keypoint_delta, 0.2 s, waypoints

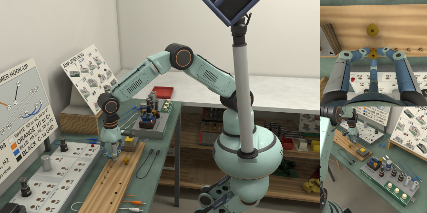R -212 753 1107, 0 100 0, -66 0 -75, 18, tips 0 -18 146, 14 9 146, -15 9 146. Base. Camera 1668, -1 42 91, 100 1 0

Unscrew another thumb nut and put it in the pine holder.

R501511501489500489509500511t500512495i485490492m514493493 B500500500
